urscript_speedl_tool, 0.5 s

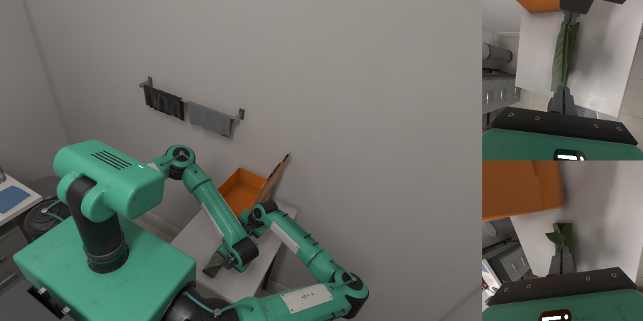R 98 960 748, -35 92 20, 80 40 -44, 2. L 41 938 605, -22 88 42, 80 41 -44, 2. Base. Camera 1063, 6 61 79, 99 -10 0

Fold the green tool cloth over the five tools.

speedl(in_tool([0.001, 0.040, 0.013, 0.14, 0.00, -0.01]), a=5) # right
rq_move(249) # right
speedl(in_tool([-0.005, 0.052, 0.018, 0.13, 0.00, 0.02]), a=5) # left
rq_move(247) # left
set_base([0.000, 0.000, 0.000])
